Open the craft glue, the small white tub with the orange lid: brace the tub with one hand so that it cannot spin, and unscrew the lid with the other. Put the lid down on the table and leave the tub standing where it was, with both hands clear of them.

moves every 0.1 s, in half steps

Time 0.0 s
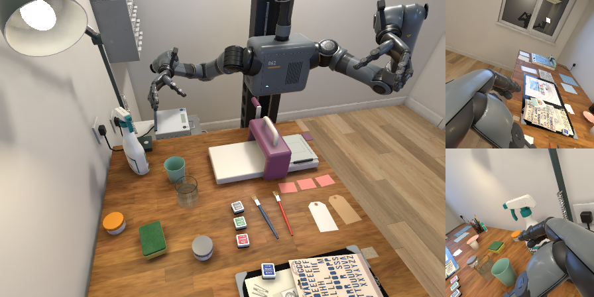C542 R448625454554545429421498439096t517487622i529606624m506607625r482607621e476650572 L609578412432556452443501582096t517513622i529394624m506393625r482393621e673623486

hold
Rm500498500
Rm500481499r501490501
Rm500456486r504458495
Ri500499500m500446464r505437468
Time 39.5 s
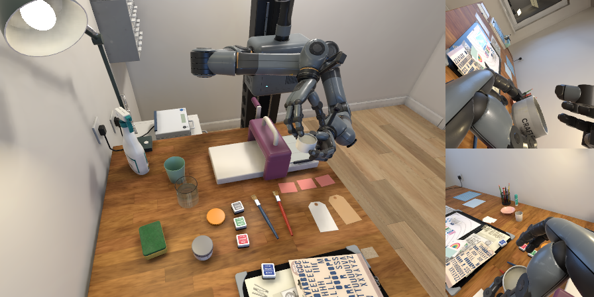C542 R561608387531579447414499449078t517499624i528594625m506594624r487540566e483587452 L562625385407480468471485594032t516489623i526424625m506455564r486457557e640667494

hold
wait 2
Rt500499500i500502500m500496500
Rt500496500i500505500m500479494
Rt500491499i501509499m500457474
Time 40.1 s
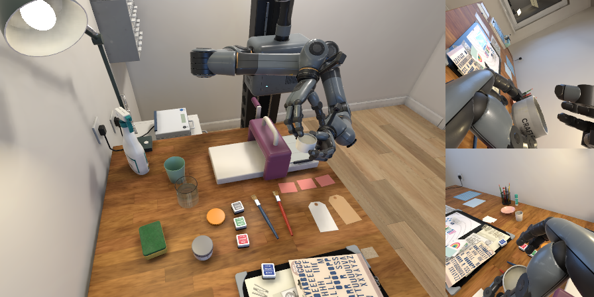C542 R561609387531579447414499449077t517498624i528596625m506586623r487540566e483587452 L562625385407480468471485594032t516489623i526424625m506455564r486457557e640667494

Rt500490498i501509499m500458458
Rt500493498m500476464
hold
R500498500498500500500m500498493
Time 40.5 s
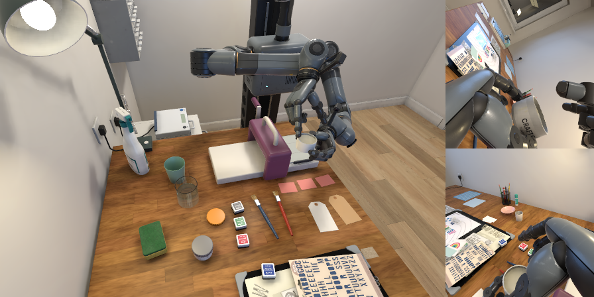C542 R561609387531579447414499449071t516488622i529605624m506545580r487540566e483587452 L562625385407480468471485594032t516489623i526424625m506455564r486457557e640667494

Rm500499495
hold
hold
Rm500500499
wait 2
R500502500t501510502i500497501
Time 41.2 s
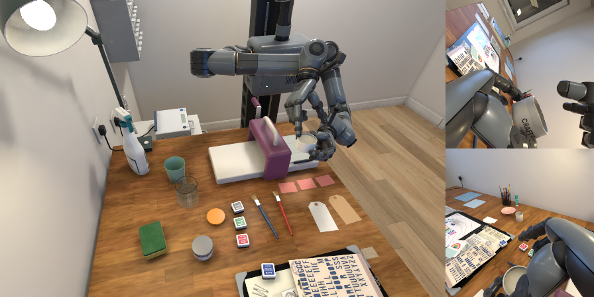C542 R561608387531578446414499449071t516488622i529605624m506544575r487540566e483588452 L562625385407480468471485594032t516489623i526424625m506455564r486457557e640667494

R500506502502500498500t500512502i499492501
R500510502502500496500i499489501
R498514502502500496500t500507500i499489500 Lt507465492i497533490
R496518502505500495500t500504500i500499500
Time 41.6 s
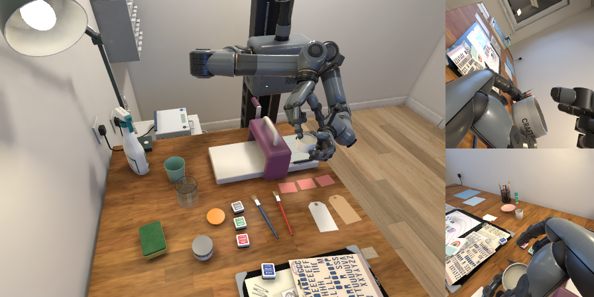C542 R561611387533579447414501449052t517500624i528593625m506544575r487540566e482588452 L562625385407480468471485594032t516489623i526424625m506455564r486457557e640667494

R498520502505500493500t500510501i499494501m500500498r500500498
R498522502503500494500t500503500i500498500m500500499r500500501 Li497534489
R498522502502500496500t500506500i499493500m500500499r500500499
R498522502t500509500i499490500m500500497r500500497
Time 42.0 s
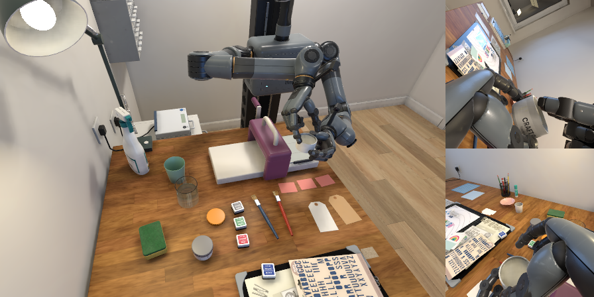C542 R560615387536579450414506449043t517507624i527589625m506544574r487540566e480591453 L562625385407480468471485594032t517489623i526424625m506455564r486457557e640667494

R500520502500500498500t500496500i500501500m500500501r500500501
R500518500r500500502
R500516500
R500514500
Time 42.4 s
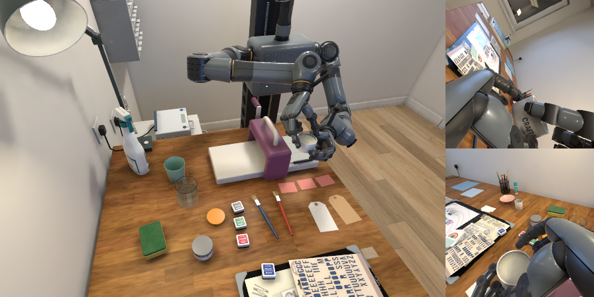C542 R560619388537578450414507449046t517504624i527589626m506544575r487540567e479592452 L562625385407480468471485594032t517489623i526424625m506455564r486457557e640667494

R500508500
hold
hold
Rt500504500i500497500
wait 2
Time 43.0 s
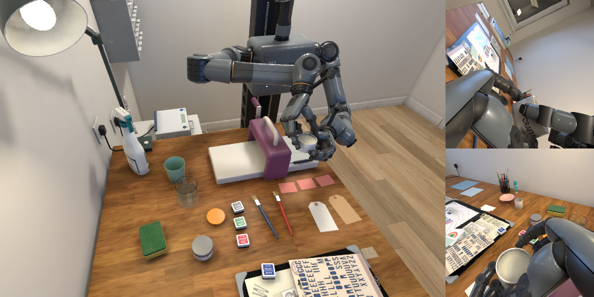C542 R560620388537578450414507449045t517505624i527588625m506544575r487540567e479593452 L562625385407480468471485594032t517489623i526424625m506455564r486457557e640667494

Rt500503500i500497500
Rt500503500
Rt500503500i500497500
Ri500497500
Rt500502500i500496500
Rt500502500
Rt500503500i500496500
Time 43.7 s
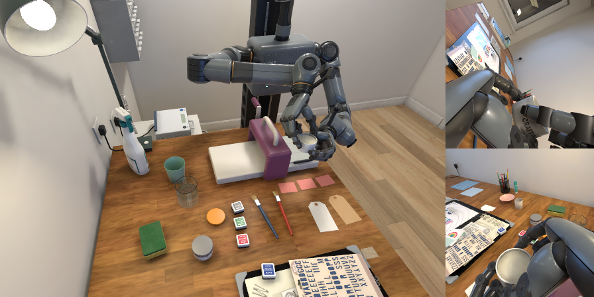C542 R560620388537578450414507449036t517510624i527581625m506544575r487540567e479593452 L562625385407480468471485594032t517489623i526424625m506455564r486457557e640667494

Rt500503500i500495500
Rt500503500i500500499
Rt500502500i500497499
Rt500508500i499491499m500500498r500500498
Rt501513499i499486498m500500497r500500497
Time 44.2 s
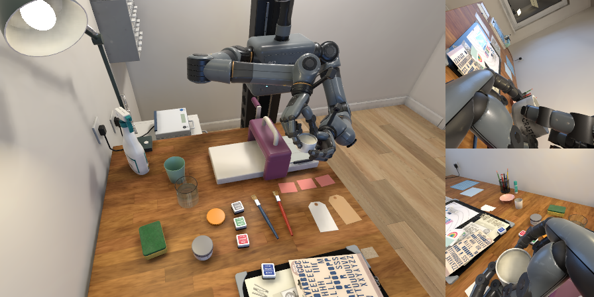C542 R560620387537578450414507449033t517512624i526579625m506544574r487540566e479593452 L562625385407480468471485594032t517489623i526424625m506455564r486457557e640667494

Rt501513498i499486498m500500497r500500497
Rt502515498i499485498m500500497r500500497
Rm500500497r500500497
Rm500500497r500500497
Rm500500497r500500497
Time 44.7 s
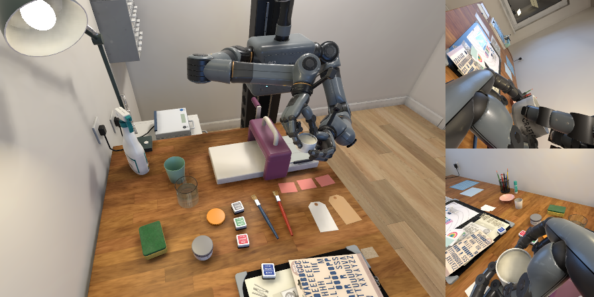C542 R560620387537578450414507449032t517513624i526579625m506544569r487540561e479593452 L562625385407480468471485594032t517489623i526424625m506455564r486457557e640667494

hold
Rm500500497r500501497 Lt502482498i498518496
Lt500499500i500501500
Rm500500497 Lt500501500i500499500
Rm500501498r500501499 Lt501501500i500499500
Lt501501500i500498500
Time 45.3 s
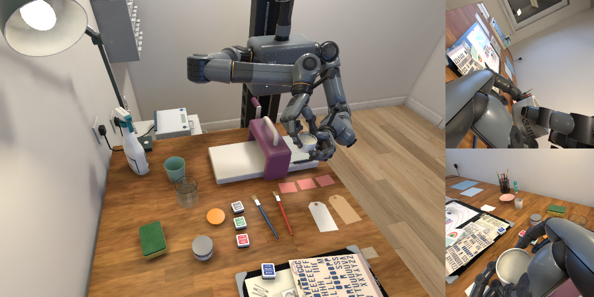C542 R560620388537578450414507449032t516513624i526579625m506544564r487542557e479593452 L562625385407480468471485594036t517491623i526422625m506455564r486457557e640667494

Lt500502500i500498500
Lt500506500i501492500m500501504r500501504
Lt500509500i501488500m500501507r500501505
Lt500507500i501489499m500501507r500501505
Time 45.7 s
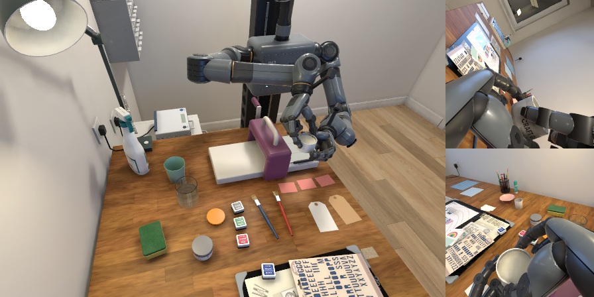C542 R560621388537578450414507449033t516513623i526579625m506545564r487542557e479593452 L562625385407480468471485594045t517497623i527414626m506456568r487458560e640667494

Lt500503500m500500506r500501505
Li500498500m500500504r500501504
Lt500499500m500500503r500501504
L504500502
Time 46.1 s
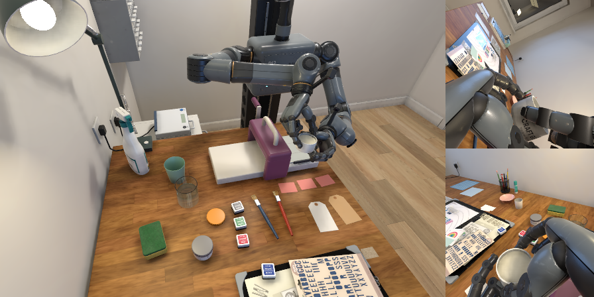C542 R560620388537578450414507449033t516513623i526579625m506545564r487542557e479593452 L562625385407480468471485594052t517500623i528408625m506457574r487459565e640667494

L510502503
L521504507
R500494500 L533506512
R492490499500498500500e491488509 L546506518
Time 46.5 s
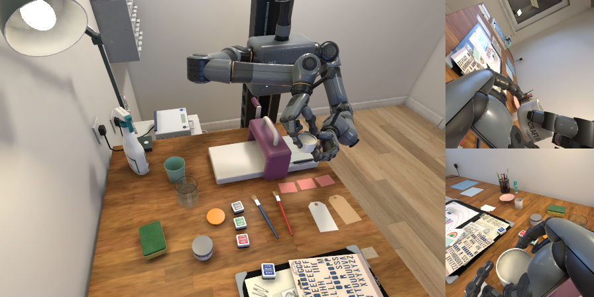C542 R560620387537578450414507449033t516513623i526579625m506545564r487542557e479593452 L566626386407480468471485594051t517500623i528408625m506457575r487460567e644668496

R480490498500496500500 L556504521
R464494494500492500500 L558498521
R447498488500488500500 L554490519
R428504481500484500500 L544490515
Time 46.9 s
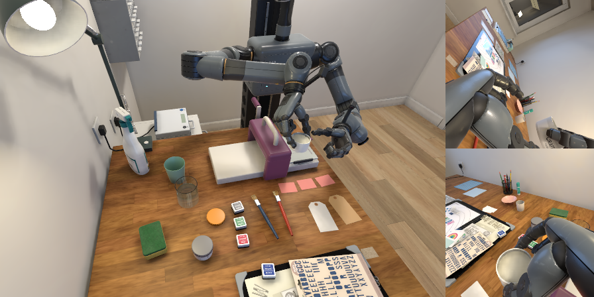C542 R553619386539578452417507444033t516513623i526579625m506545564r487542557e472592458 L579626391407480468470485594051t517500623i528408625m506457575r487460567e654667501

R412512477500480500500 L529490512
R404516476500478500500 L515494508
R400518474500476500500
R402520474500476500500
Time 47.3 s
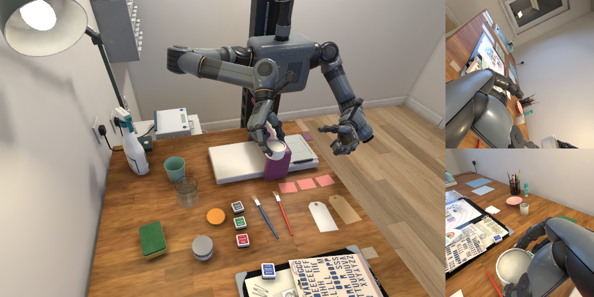C542 R533623381546579460428507431033t516513623i526579625m506545564r487542557e457592473 L583625393407480468471485594051t517500623i528408625m506457575r487460567e657666503

R402518474498478500500
R400518474498478500500
R400518474500478500500
R400518474500478500500
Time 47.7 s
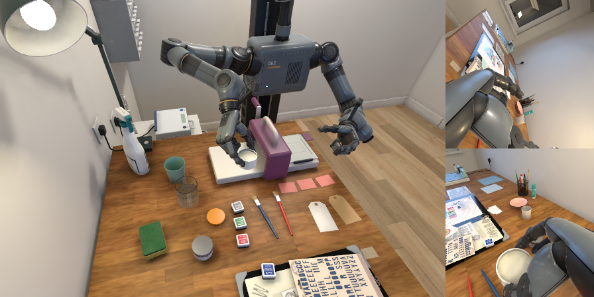C542 R512627375553579468440508420033t516513623i526579625m506545564r487542557e451591487 L583625393407480468471485594051t517500623i528408625m506457575r487460567e657666503

R402518476500480500500
R402518476500486500500
R402518478
R403518482498506500500
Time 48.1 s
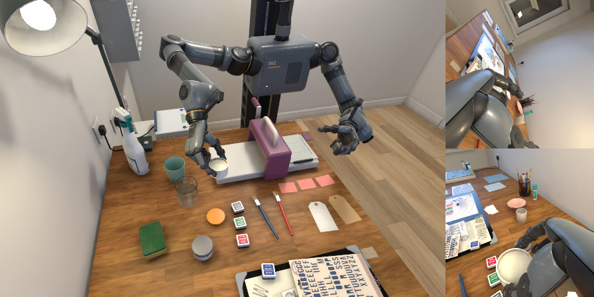C542 R491631370556578474449508414033t516513623i526579625m506545564r487542557e449590492 L583625393407480468471485594051t517500623i528408625m506457575r487460567e657666503

R403516484498518502500
R403516486500526502500t504514498i499485497r500501500
R405516489500532500500
R408518491500538500500
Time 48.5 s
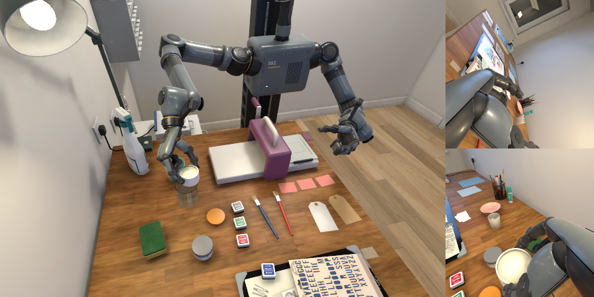C542 R473635367552578466438507422033t517513623i526578625m506545564r486543557e448590493 L583625393407480468471485594051t517500623i528408625m506457575r487460567e657666503

R414524492500542500500
R423528491500544500500
R429534491500548500500
R432536492500550500500
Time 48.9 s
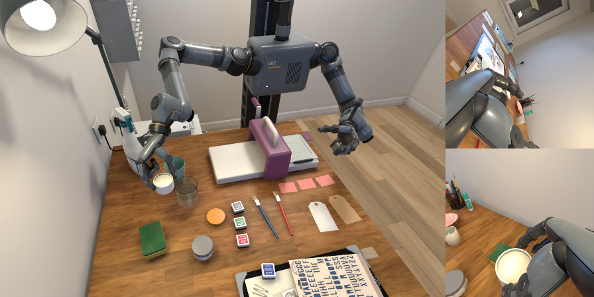C542 R454640365539578452417508445033t518512623i526578625m506545564r486543557e448592492 L583625393407480468471485594051t517500623i528408625m506457575r487460567e657666503

R438538493500550500500e506516470
R439540491500552500500t502516499i499486498e508518467
R439538489500552500500e511524459
R439542491500552500500e516524454
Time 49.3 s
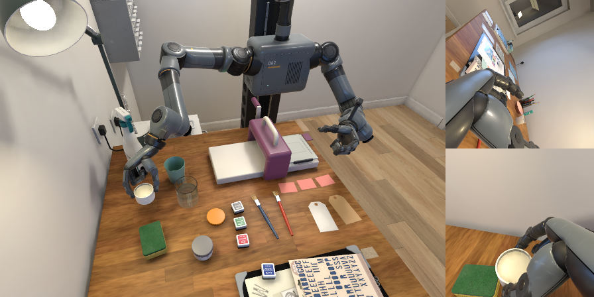C542 R437650362516578440402508485033t517512624i526578625m506545564r486543557e450596485 L583625393407480468471485594051t517500623i528408625m506457575r487460567e657666503

R441540489500550500500e520526450
R443536485500542502500e522532448
R448536482500532502500
R452532478500522500500
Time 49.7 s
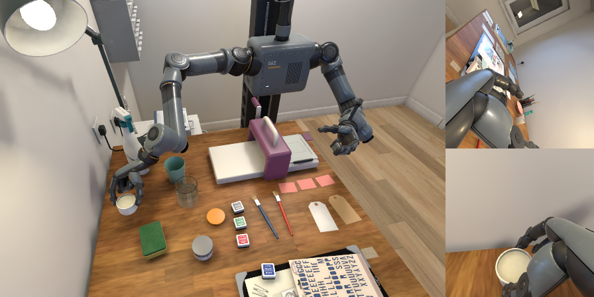C542 R424658359496578438402508516033t517513624i526578625m506545564r486543557e454603474 L583625393407480468471485594051t517500623i528408625m506457575r487460567e657666503

R458528477
R466524478
R474524479500498500500
R482522482500496500500
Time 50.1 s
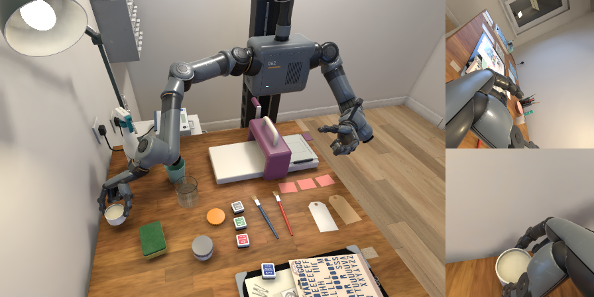C542 R416664354494578438402508520033t517513624i526578625m506545564r486543557e459609467 L583625393407480468471485594051t517500623i528408625m506457575r487460567e657666503

R489518489
R493512495500498502500
R496508498t501515498
R500504498
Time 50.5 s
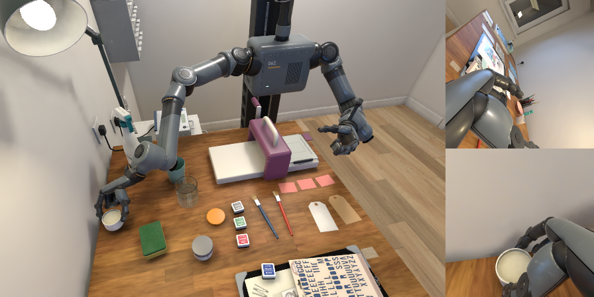C542 R414667352495579438402507518033t517513624i526578625m506545564r486543557e461612465 L583625393407480468471485594051t517500623i528408625m506457575r487460567e657666503

R502502500
hold
hold
hold
R500502500
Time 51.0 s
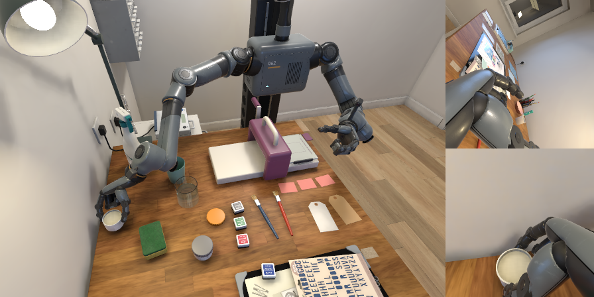C542 R414667352495578438402507518033t516513624i526578625m506545564r486543557e461612465 L583625393407480468471485594051t517500623i528408625m506457575r487460567e657666503

R500506500
R502510500
R500510500
R500510500
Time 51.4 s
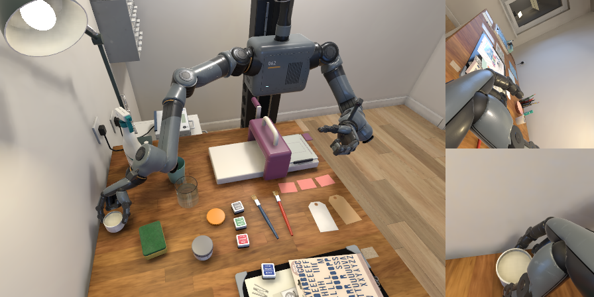C542 R414669352495578438402507518033t516513624i526578625m506545564r486543557e461613464 L583625393407480468471485594051t517500623i528408625m506457575r487460567e657666503

R500510502
R500510502
R500510500
R500510500
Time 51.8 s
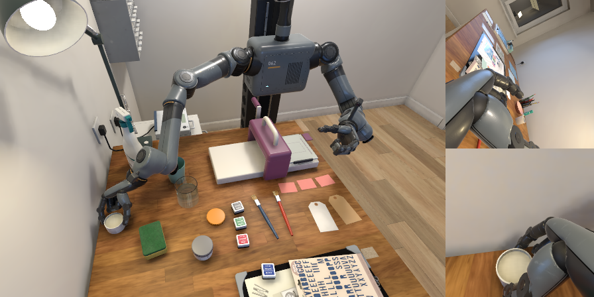C542 R414672352495578438402507518033t516513624i526578625m506545564r486543557e462614464 L583625393407480468471485594051t517500623i528408625m506457575r487460567e657666503

R502512500
R500498500
hold
hold
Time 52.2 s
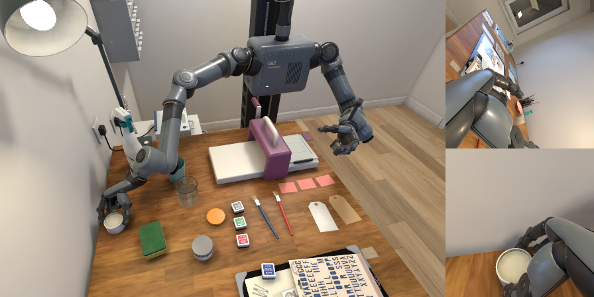C542 R414671352495578438402508518033t516513623i526578625m506545564r486543557e461614464 L583625393407480468471485594051t517500623i528408625m506457575r487460567e657666503

hold
hold
Rt503514499
R502500498t502507499i499492499
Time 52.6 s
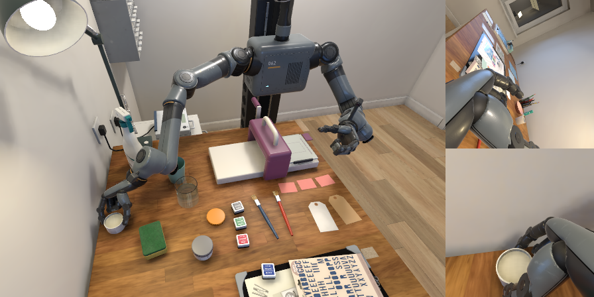C542 R414672352495578438402507518033t516513623i526578625m506545564r486543557e462614464 L583625393407480468471485594051t517500623i528408625m506457575r487460567e657666503

Rt499500500i500500501
Rt499499500i500501500
Ri500501500
Rt500498500i500502499
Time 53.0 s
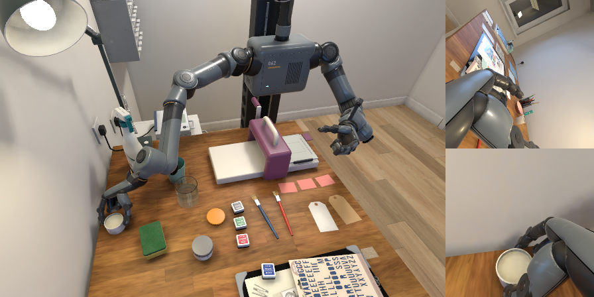C542 R414672352495578438402507518036t516511623i527581625m506545564r486543557e462614464 L583625393407480468471485594051t517500623i528408625m506457575r487460567e657666503

Rt500498500i500502500
Rt501492500i501508500m500499504r500499504
Ri501508500m500500506r500499505
Rm500500506r500499505
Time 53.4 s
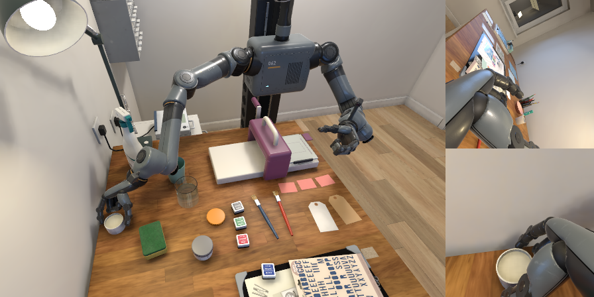C542 R414672352495578438402507518045t517505624i527588625m506544567r487542560e462614464 L583625393407480468471485594051t517500623i528408625m506457575r487460567e657666503

Rm500500506r500499505
Rm500499505r500499504
Rr500499503
Rm500500502r500499502
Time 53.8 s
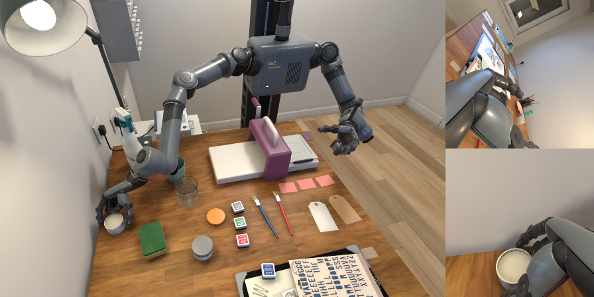C542 R414672352495578438402507518048t517503623i527590625m506544575r487540566e462614464 L583625393407480468471485594051t517500623i528408625m506457575r487460567e657666503

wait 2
R500496502
R500492502
R500486500
R500482500
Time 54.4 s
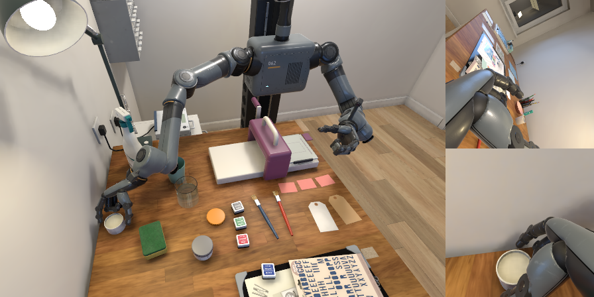C542 R414670352495578438402507518048t517503623i527590625m506544575r487540566e461614464 L583625393407480468471485594051t517500623i528408625m506457575r487460567e657666503

R500478500
R500474502
R503474504
R511474507
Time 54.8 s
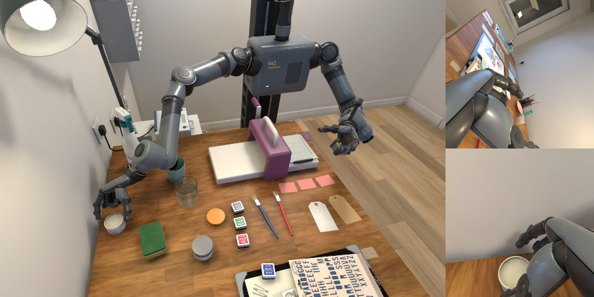C542 R415665352495578438402507518048t517503623i527590625m506544575r487540566e460611466 L583625393407480468471485594051t517500623i528408625m506457575r487460567e657666503

R520474517500504498500
R529474524
R543470529500496500500
R555466531500484500500
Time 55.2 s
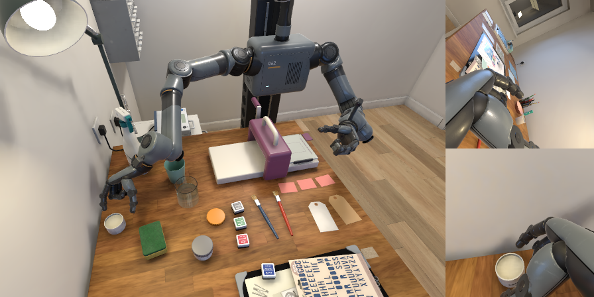C542 R421659357495578438402508518048t517503623i527590625m506544575r487540566e456606472 L583625393407480468471485594051t517500623i528408625m506457575r487460567e657666503

R563460526500468500500
R568456520500454500500
R573454517500444500500
R575452513500440500500
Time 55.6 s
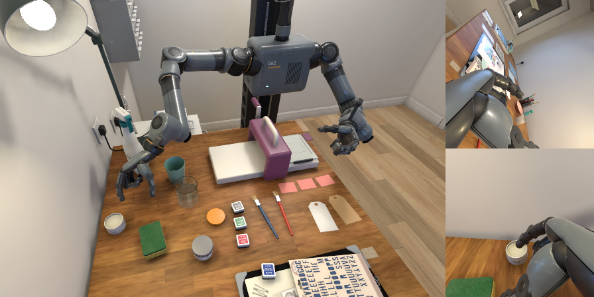C542 R436650362513578439401507488048t517503623i527590625m506544575r487540566e450597484 L583625393407480468471485595051t517500623i528408625m506457575r487460567e657666503

R575450511500438500500
R575450509500438500500
R568456508500442500500
R558462507500450500500
